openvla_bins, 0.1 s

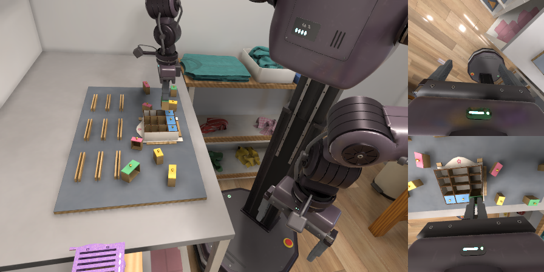R -134 -140 855, -13 77 62, -21 -63 74, 6. L 170 204 517, -13 77 62, -73 -50 47, 110. Base. Camera 564, 14 -78 -62

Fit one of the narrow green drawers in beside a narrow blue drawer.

129 141 114 128 127 128 0 128 128 128 128 128 128 255 128 128 128
